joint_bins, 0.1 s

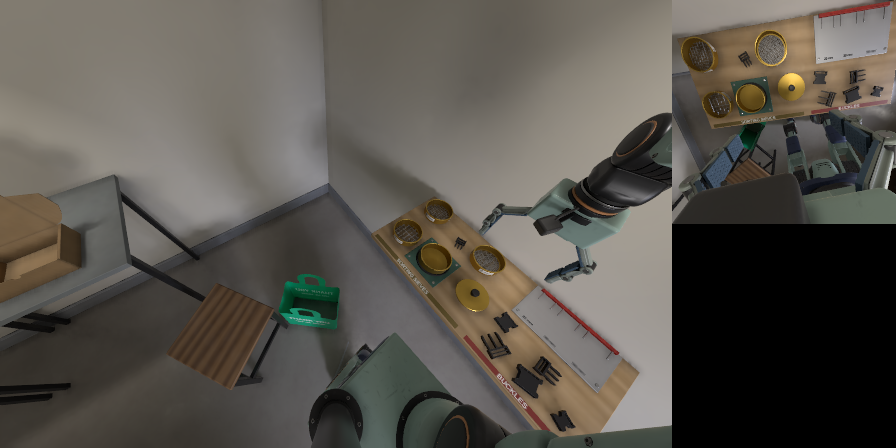R joints -15 9 0 116 0 55 16, 411 105 1109, 0 0 -100, 0 -100 0, 138. Torso joints 440. Base. Camera -35 190 1563, 35 42 -84, 77 -64 0

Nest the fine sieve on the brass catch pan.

128 128 128 128 128 128 128 255 128 129 135 129
